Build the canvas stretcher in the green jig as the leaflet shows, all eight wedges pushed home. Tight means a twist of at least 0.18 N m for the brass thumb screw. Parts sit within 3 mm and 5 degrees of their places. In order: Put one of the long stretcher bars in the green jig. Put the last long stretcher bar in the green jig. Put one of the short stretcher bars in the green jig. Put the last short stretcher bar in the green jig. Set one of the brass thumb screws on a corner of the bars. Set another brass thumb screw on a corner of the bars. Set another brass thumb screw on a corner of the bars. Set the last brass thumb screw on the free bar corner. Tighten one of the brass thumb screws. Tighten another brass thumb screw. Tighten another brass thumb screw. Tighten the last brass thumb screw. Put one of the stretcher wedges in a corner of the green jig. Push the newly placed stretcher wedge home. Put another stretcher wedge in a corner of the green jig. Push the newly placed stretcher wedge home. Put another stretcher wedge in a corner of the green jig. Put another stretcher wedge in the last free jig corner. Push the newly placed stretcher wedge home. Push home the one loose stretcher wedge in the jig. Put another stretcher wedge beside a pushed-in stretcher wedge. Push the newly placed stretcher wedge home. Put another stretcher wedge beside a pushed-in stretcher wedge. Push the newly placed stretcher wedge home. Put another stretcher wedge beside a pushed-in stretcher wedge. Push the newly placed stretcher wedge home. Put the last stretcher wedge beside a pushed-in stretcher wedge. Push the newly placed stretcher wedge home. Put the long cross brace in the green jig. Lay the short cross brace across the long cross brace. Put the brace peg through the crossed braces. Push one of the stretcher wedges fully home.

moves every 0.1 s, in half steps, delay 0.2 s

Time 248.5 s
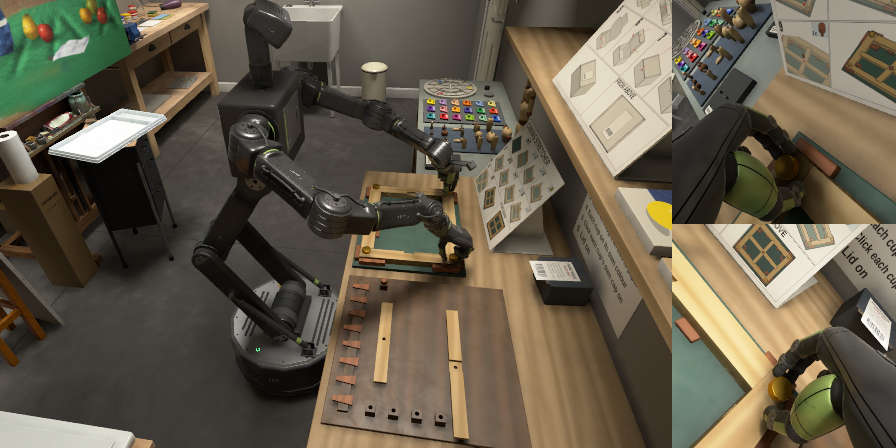C538 R577718494500600500595500531031t515524624i524570626m506570625r490541565l478540558e489647453 L592716582499600500457500410031t515476624i523431625m507429625r490460564l478461558e527660613

R497496504500496500500 L496498501500496500500
Rl500499501
Rt500502500i500496500m500498500r500500501 Lt500497500i500502500r500500502l500500501
R498498500500504500500t500504500i500494500m500495500 L498498502500504500500t500494499i500504500m499501499
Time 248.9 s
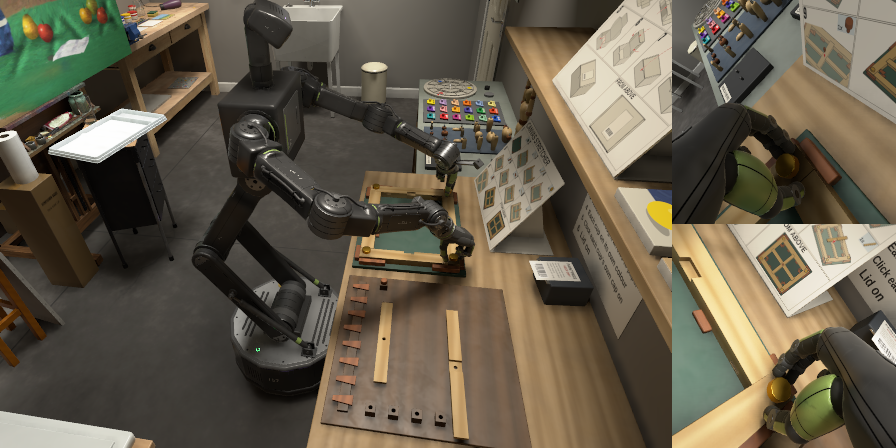C538 R577718494500600501592500539031t515524624i524570626m506570625r490541565l479540559e489647453 L592716582499600500465499406031t515476625i523430625m507429626r490460564l478461558e527659610

R498498500500510500500t500504500i500493500 L498498502500510500500t500494499i500504500e503494507
R498498502500514500500t500504500i499498499m500495500 L496498501500514500500t500495500i500499500
R496498501498514500500t500504500m500500499 L496498501500514500500
R496498501498514500500t500499500i499496499m500499499 L496498501500514500500t500499500i500503500m500502500r500500499l501500500
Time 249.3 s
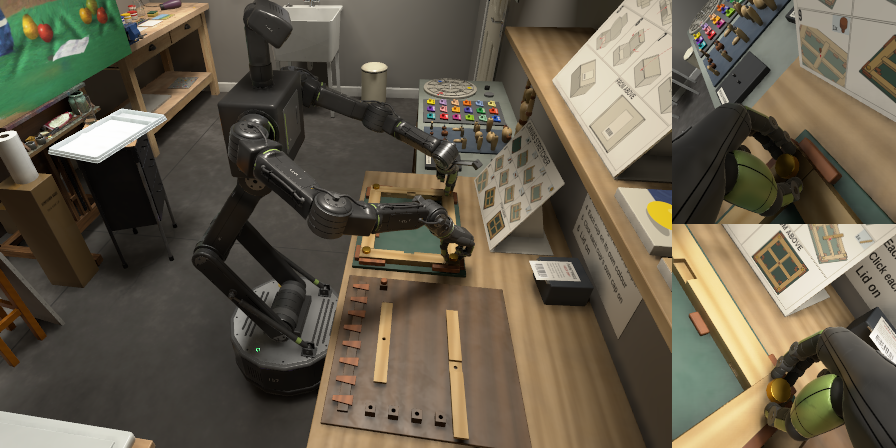C538 R578717494500600501594500533023t515528624i524566626m506567626r490540566l478539559e489647453 L592716583499600500459500409024t515470624i524432626m506429625r490460566l478461559e527659612

R496498499500514500500t500505498i499493499m500495498r500500499l501500499 L498498502500514500500t501493498i499507499m500505499r500500497l501500498
R498498500500514500500t501513496i499489498m500491498r500500497l501501497 L498498502500514500500t501486494i499511497m500508497
R498498500500516500500t502519494i498486496m499488496 L496498499500514500500r500500497l501500497
R496498501500534502500r500500497l501500497 L496496499500536500500t501486495i499510497m500508497r500500497
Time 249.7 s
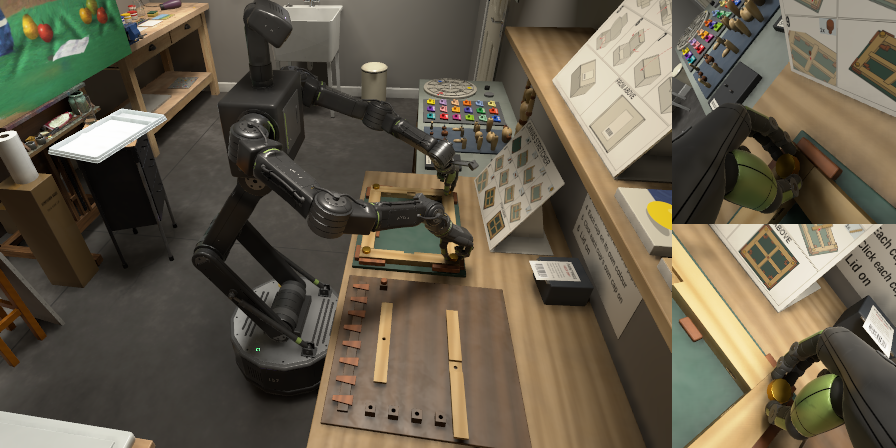C538 R578718494500600501597500523020t515530624i524565626m506566625r490540565l479539558e489647453 L592717583498600500450500413019t516467623i524434625m506431625r490460564l479461558e527659616

R496500501500562502500t502519494r500500497l500500498 L496496499500566500500m500508498r500500497l501500498
R496498501498580500500m500490496l500500498 L496496501498584500500t501484495i498511497m500509498r500500497l500500498e491494590
R498498502498596500500r500500497l500500498 L493496503498598500500r500500497l500500498
R500498502500606500500l500501498 L494496501498610500500l500500498
